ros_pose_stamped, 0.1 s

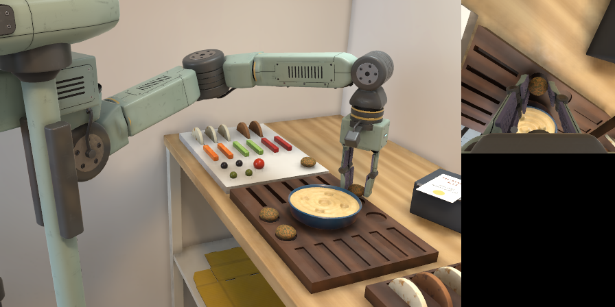R 656 -378 59, 0 0 -100, 7 -100 0, 34. Base. Camera -270 -729 517, 74 55 -38, 60 -80 2
pose: {position: {x: 0.6563, y: -0.3782, z: 0.0588}, orientation: {x: -0.999, y: -0.033, z: -0.001, w: 0.001}}
gripper: {position: 0.0338}
base: {forward: 0.0000, left: 0.0000, turn_left: 0.000}

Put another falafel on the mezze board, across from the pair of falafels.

pose: {position: {x: 0.6565, y: -0.3776, z: 0.0564}, orientation: {x: -0.999, y: -0.032, z: -0.001, w: 0.001}}
gripper: {position: 0.0319}
base: {forward: -0.0002, left: 0.0000, turn_left: 0.000}
